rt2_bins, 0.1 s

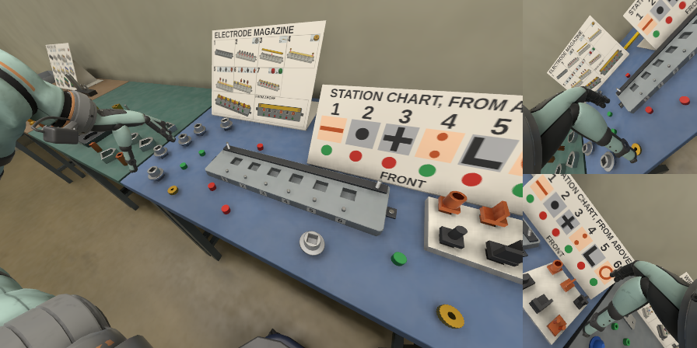R 524 -240 178, 0 0 -100, 98 17 0, 81, tips 13 -10 103, 18 89 104, 3 90 105. L 366 424 169, 0 0 -100, -100 0 0, 81, tips 13 10 103, 18 -89 104, 3 -90 105. Base. Head 30 32. Camera 234 46 388, 53 43 -73, 48 -86 -16

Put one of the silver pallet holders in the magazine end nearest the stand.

0 127 129 127 128 128 132 0 128 128 128 128 128 128 128 128 128 128 128 128 128 128 128 0 128 128 128 128 128 128 128 128 128 128 128 128 128 128
